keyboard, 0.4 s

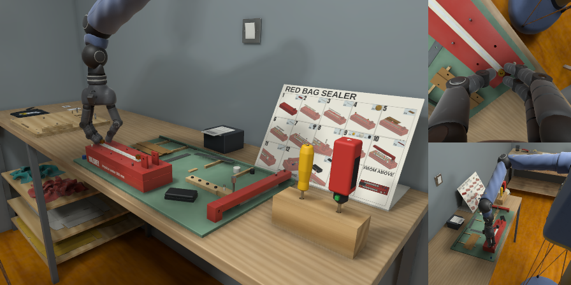R -377 309 1039, -1 100 -1, -100 0 3, 14, tips 0 -19 177, 15 18 178, -15 18 178. Camera 406, 0 30 95, 100 0 0

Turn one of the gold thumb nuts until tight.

> a1 r1 w2 q43 x1
